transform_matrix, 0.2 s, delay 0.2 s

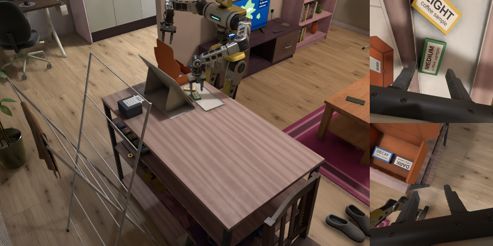R 390 -220 1041, 35 23 -91, 55 -84 0, 50. L 511 292 925, 0 0 -100, -94 35 0, 60. Base. Camera 1604 1643 2058, -46 -63 -63, -80 60 -1
right matrix: 0.761 0.549 0.347 0.390 0.498 -0.836 0.232 -0.220 0.417 -0.004 -0.909 1.041; gripper: 0.050
left matrix: -0.347 -0.938 -0.004 0.511 -0.938 0.347 0.000 0.292 0.002 0.004 -1.000 0.925; gripper: 0.060
base: 0.000 0.000 0.000

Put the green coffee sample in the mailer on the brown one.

left matrix: -0.346 -0.938 -0.003 0.507 -0.938 0.346 0.000 0.283 0.001 0.003 -1.000 0.894
